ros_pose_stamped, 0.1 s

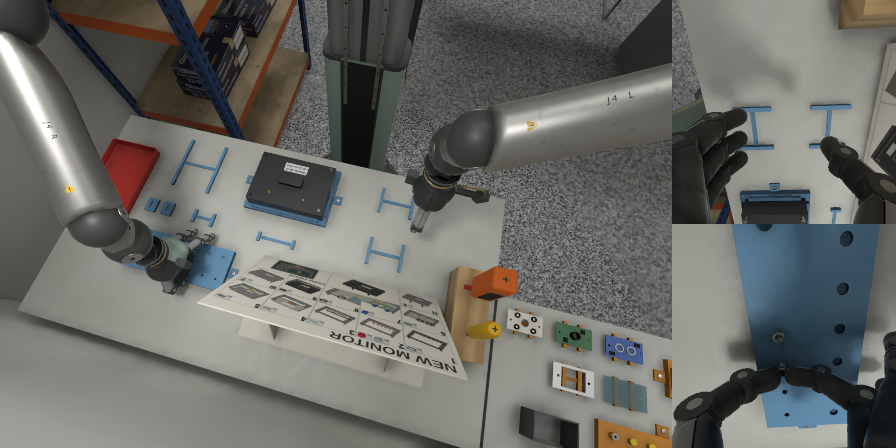R 576 -260 26, 0 1 -100, -100 -1 0, 3, tips 0 -12 129, 23 92 137, 0 8 131, -23 92 137. L 329 225 130, -1 0 -100, 99 -11 -1, 69, tips 0 44 145, 23 -43 147, 0 -43 147, -23 -43 147. Base. Camera 642 134 789, -33 -11 -94, -27 96 -2
right_pose: {position: {x: 0.5763, y: -0.2603, z: 0.0262}, orientation: {x: -0.709, y: 0.705, z: 0.002, w: 0.002}}
right_gripper: {position: 0.0026}
right_thumb: {thumb_x: 0.0000, thumb_y: -0.0119, thumb_z: 0.1293}
right_index: {index_x: 0.0230, index_y: 0.0922, index_z: 0.1374}
right_middle: {middle_x: 0.0000, middle_y: 0.0084, middle_z: 0.1310}
right_ring: {ring_x: -0.0230, ring_y: 0.0923, ring_z: 0.1370}
left_pose: {position: {x: 0.3295, y: 0.2254, z: 0.1296}, orientation: {x: -0.744, y: -0.668, z: 0.002, w: 0.004}}
left_gripper: {position: 0.0688}
left_thumb: {thumb_x: 0.0000, thumb_y: 0.0440, thumb_z: 0.1451}
left_index: {index_x: 0.0230, index_y: -0.0425, index_z: 0.1469}
left_middle: {middle_x: 0.0000, middle_y: -0.0425, middle_z: 0.1469}
left_ring: {ring_x: -0.0230, ring_y: -0.0425, ring_z: 0.1469}
base: {forward: 0.0000, left: 0.0000, turn_left: 0.000}

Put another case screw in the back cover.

right_pose: {position: {x: 0.5766, y: -0.2601, z: 0.0293}, orientation: {x: -0.709, y: 0.705, z: 0.002, w: 0.002}}
right_gripper: {position: 0.0000}
right_thumb: {thumb_x: 0.0000, thumb_y: -0.0086, thumb_z: 0.1275}
right_index: {index_x: 0.0230, index_y: 0.0895, index_z: 0.1387}
right_middle: {middle_x: 0.0000, middle_y: 0.0037, middle_z: 0.1290}
right_ring: {ring_x: -0.0230, ring_y: 0.0895, ring_z: 0.1391}
left_pose: {position: {x: 0.3297, y: 0.2253, z: 0.1296}, orientation: {x: -0.744, y: -0.668, z: 0.001, w: 0.004}}
left_gripper: {position: 0.0692}
left_thumb: {thumb_x: 0.0000, thumb_y: 0.0445, thumb_z: 0.1451}
